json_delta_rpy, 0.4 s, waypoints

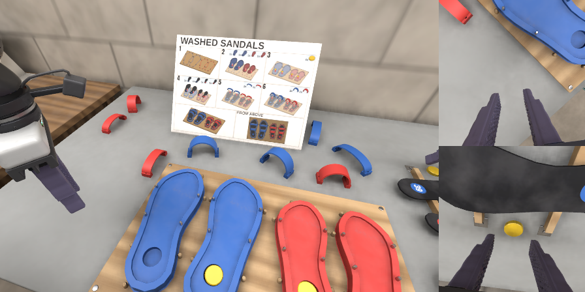R 673 -440 46, 50 0 -87, 0 100 0, 54. L 299 340 114, 0 -1 -100, -60 -80 1, 35. Base. Camera 151 22 436, 72 20 -66, 26 -96 0

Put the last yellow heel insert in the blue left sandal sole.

{"right": {"position": {"x": 4.9, "y": 0.2, "z": -27.1}, "rotation": {"roll": -0.1, "pitch": -0.3, "yaw": 0.0}}, "base": {"forward": -0.1, "left": 0.0, "turn_left": 0.0}}
